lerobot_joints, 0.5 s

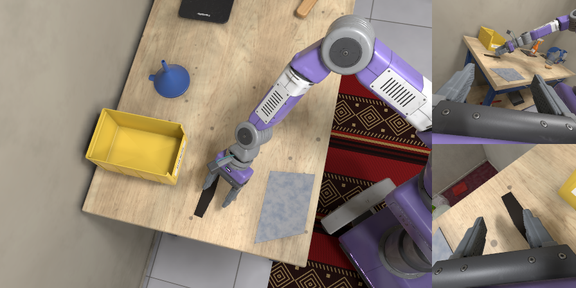R joints -112 -44 -146 102 24 7 85, 500 -425 959, 65 18 -74, 27 -96 1, 62. L joints 29 38 3 117 64 74 35, 410 108 1118, 16 -99 -7, -96 -17 21, 94. Torso joints 334. Camera 520 -158 2077, -7 -33 -94, -86 51 -11
{"right_j1.pos": -112.0, "right_j2.pos": -44.4, "right_j3.pos": -145.9, "right_j4.pos": 102.1, "right_j5.pos": 24.0, "right_j6.pos": 6.8, "right_j7.pos": 84.6, "right_grip.pos": 66, "left_j1.pos": 29.0, "left_j2.pos": 37.9, "left_j3.pos": 3.1, "left_j4.pos": 116.7, "left_j5.pos": 63.9, "left_j6.pos": 73.9, "left_j7.pos": 35.0, "left_grip.pos": 100, "t1.pos": 333.8}

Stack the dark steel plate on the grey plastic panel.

{"right_j1.pos": -111.4, "right_j2.pos": -56.9, "right_j3.pos": -140.1, "right_j4.pos": 78.8, "right_j5.pos": -6.8, "right_j6.pos": 32.3, "right_j7.pos": 95.3, "right_grip.pos": 66, "left_j1.pos": 29.0, "left_j2.pos": 37.7, "left_j3.pos": 3.1, "left_j4.pos": 116.8, "left_j5.pos": 63.9, "left_j6.pos": 73.9, "left_j7.pos": 35.1, "left_grip.pos": 100, "t1.pos": 332.4}
